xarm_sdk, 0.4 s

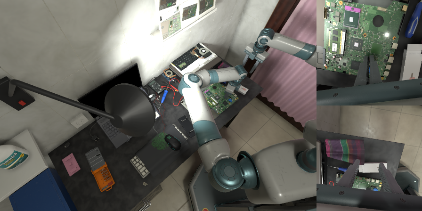R 698 -219 147, 0 0 -100, -87 -49 0, 56. L 584 -65 25, 0 0 -100, 73 -68 0, 4. Base. Camera 24 460 1131, 47 -4 -88, -19 -98 -5
right.set_servo_cartesian([698.2, -219.4, 147.0, -179.9, 0.2, -60.8])
right.set_gripper_position(373)
left.set_servo_cartesian([584.2, -65.3, 25.3, -179.9, -0.1, 47.1])
left.set_gripper_position(25)
base.move(0.0, 0.0, 0.0)

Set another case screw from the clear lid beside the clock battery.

right.set_servo_cartesian([698.3, -219.5, 147.0, -179.9, 0.2, -60.8])
left.set_servo_cartesian([583.4, -65.7, 26.5, -179.9, -0.1, 47.0])
